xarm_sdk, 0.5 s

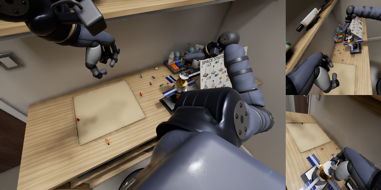R 231 -580 274, 0 17 -99, 100 4 0, 3, tips 15 34 124, 16 59 125, 7 44 72, -10 40 63, -21 39 58. L 339 -202 477, 0 0 -100, -25 97 0, 10, tips 18 -29 106, 18 -65 108, 7 -43 74, -10 -40 66, -21 -40 59. Base. Head -51 51. Camera 99 -61 694, 39 -48 -78, -78 -63 0
right.set_servo_cartesian([231.3, -580.3, 273.9, 179.8, -9.5, 92.3])
right.set_gripper_position(26)
right.move_thumb(15.2, 33.6, 123.7)
right.move_index(15.9, 59.4, 124.7)
right.move_middle(6.6, 43.6, 71.6)
right.move_ring(-9.8, 40.1, 63.4)
right.move_little(-21.0, 39.2, 57.7)
left.set_servo_cartesian([339.4, -201.7, 476.6, -179.9, -0.2, -165.7])
left.set_gripper_position(92)
left.move_thumb(17.9, -28.8, 106.3)
left.move_index(17.8, -65.1, 107.9)
left.move_middle(6.6, -43.4, 73.8)
left.move_ring(-10.0, -40.1, 65.7)
left.move_little(-21.2, -39.6, 59.3)
base.move(0.0, 0.0, 0.0)
head.move(-50.8, 51.2)

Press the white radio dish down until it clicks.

right.set_servo_cartesian([230.9, -579.5, 275.7, 179.7, -9.5, 92.4])
right.set_gripper_position(364)
right.move_thumb(15.0, 8.5, 123.9)
right.move_index(14.7, 85.6, 125.0)
right.move_middle(6.6, 43.6, 74.1)
right.move_ring(-9.8, 40.1, 66.2)
right.move_little(-21.0, 39.2, 59.7)
left.set_servo_cartesian([338.7, -200.5, 476.8, -179.8, -0.1, -165.7])
left.move_thumb(17.8, -28.7, 106.4)
left.move_middle(6.7, -43.8, 73.3)
left.move_ring(-10.1, -40.2, 65.4)
left.move_little(-21.7, -39.6, 58.6)
base.move(-0.1, 0.0, 0.0)
